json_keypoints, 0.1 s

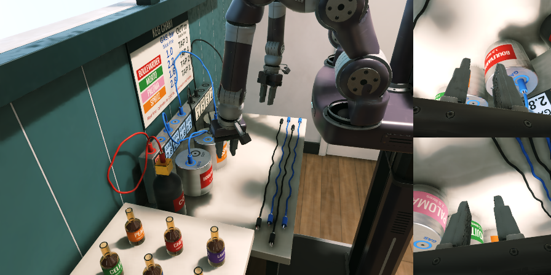R 333 -304 158, 8 22 -97, -86 52 4, 34. L 390 153 194, 15 -16 -98, 83 56 4, 34. Base. Camera 170 891 740, 30 -79 -54, -95 -31 -7
{"right": {"points": [323.4, -330.2, 274.9, 356.5, -318.1, 157.0, 310.1, -290.2, 159.3]}, "left": {"points": [372.3, 172.1, 311.2, 412.8, 168.5, 195.0, 367.8, 138.4, 192.9]}, "base": [0.0, 0.0, 0.000]}

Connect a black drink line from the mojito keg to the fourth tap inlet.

{"right": {"points": [321.9, -316.2, 255.5, 338.9, -331.7, 134.6, 291.0, -306.4, 136.8]}, "left": {"points": [348.1, 160.8, 277.7, 373.8, 184.2, 159.7, 326.3, 158.3, 156.6]}, "base": [0.1, 0.0, 0.000]}
